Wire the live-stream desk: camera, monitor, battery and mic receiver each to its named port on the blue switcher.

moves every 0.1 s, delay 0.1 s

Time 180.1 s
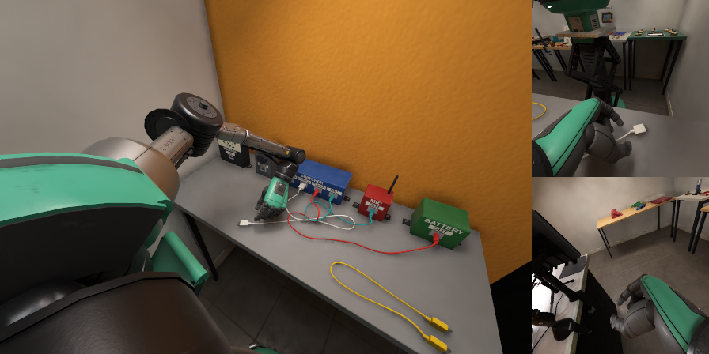C540 R672576264562563546548515414010t515529624i515565625m507544574r490540566l479539560e588586204 L489622354448585502504500600018t515477624i515430626m506457575r490460566l478461560e461538340 E543538

hold
L498501499t500498500i500502500
L490504496500501500500t500495500i500506499m500500499r500500499l501499499
L482509494499502500500t500499500i500501500m499500500
L480512494499502500500m499500500
L484513495
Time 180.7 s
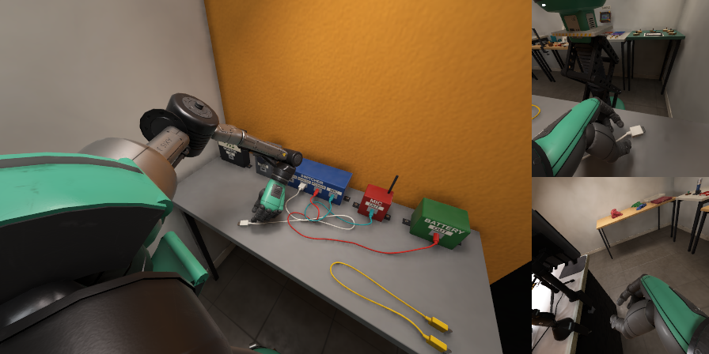C540 R672576264562563546548515414010t515529624i515565625m507544574r490540566l479539560e588586204 L484625353448585502506501600014t515474624i515433625m506457574r490460566l479461559e457539340 E543538

L491513497l500500501e491509498
L495512499m501500500r500500501e497512499
L498510500
L500508500
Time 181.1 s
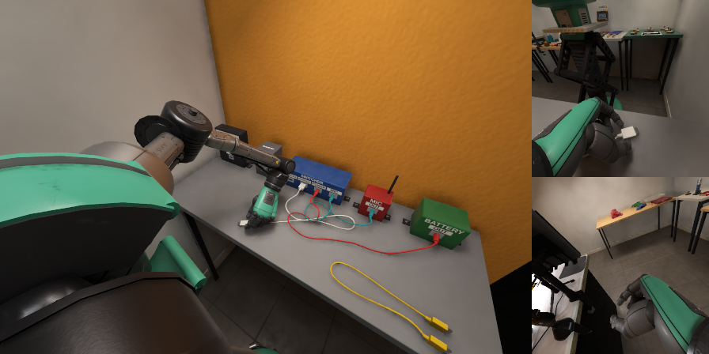C540 R672576264562563546548515414010t515529624i515565625m507544574r490540566l479539560e588586204 L480630352448585503506501600016t515475624i516432626m506457574r490460566l479461560e455542340 E543538

L500505500
Lt499500500
hold
hold
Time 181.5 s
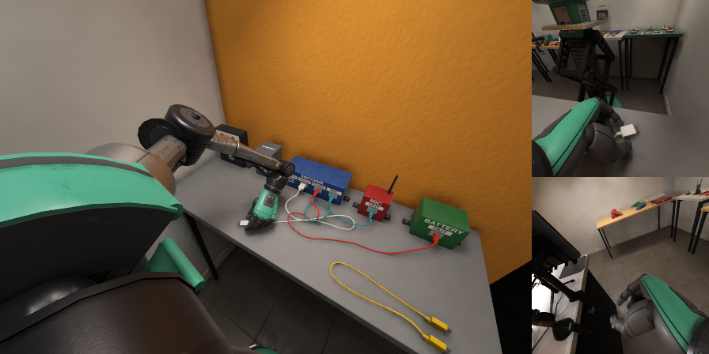C540 R672576264562563546548515414010t515529624i515565625m507544574r490540566l479539560e588586204 L480632352448585503507501600016t516475624i516432626m507456574r490460566l479461560e456543340 E543538

Lt499496500i500505500
hold
Lt499496500i500506499
Lt499496500i500507499
Lt499496500i500506500
Lt498500500i499500500
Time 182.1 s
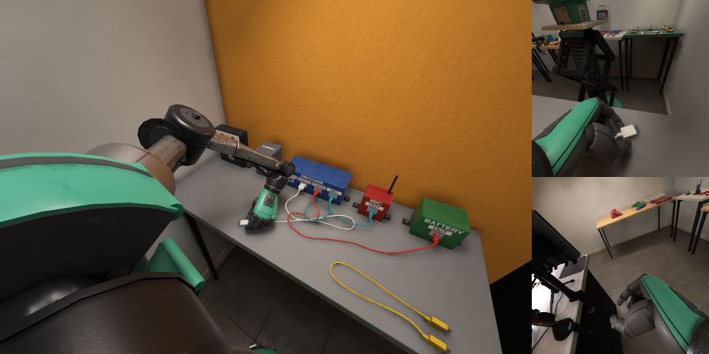C540 R672576264562563546548515414010t515529624i515565625m507544574r490540566l479539560e588586204 L480632352448585503507501600009t517471624i516438625m507457574r490460566l479461560e456543340 E543538

Lt499495498i500505498m500500499r500500499l500500499
Lt499489496i501509496m500500497r500500497l500500497
Lt500485496i502513496
Lt500486496i502512496m500500497r500500497l501500497
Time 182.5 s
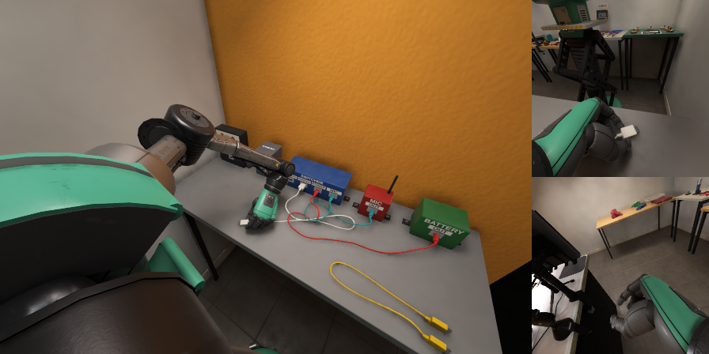C540 R672576264562563546548515414010t515529624i515565625m507544574r490540566l479539560e588586204 L480632352448585503507501600008t517470624i516439625m507456572r490460565l479461558e456543340 E543538

Lm500500497r500500497l501499498
Lm500500497r500500497l501499498
L499497500m500500497r500500497l500500498
L500489500
L500481500t500490497i502510497m500500497r500500497l500500498
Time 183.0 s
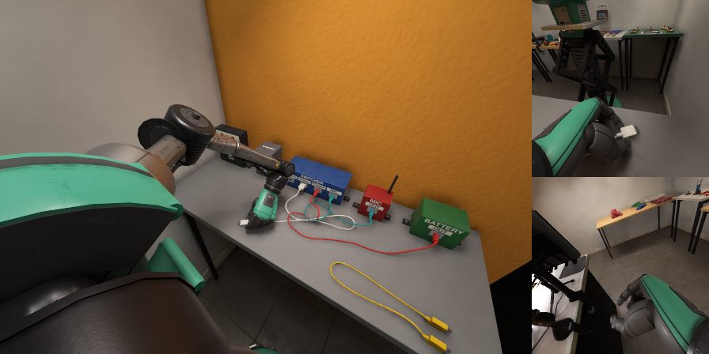C540 R672576264562563546548515414010t515529624i515565625m507544574r490540566l479539560e588586204 L480631352448585503507501600007t516470624i516439625m507456568r490460560l479460555e455542340 E543538

L500478500t500494499i501506499m500500497l500499498
L500483500t500495499i501504499m500500497r499499498
Lm500499498l500499499
L500498500500500500500i500505498m500499500r500498500
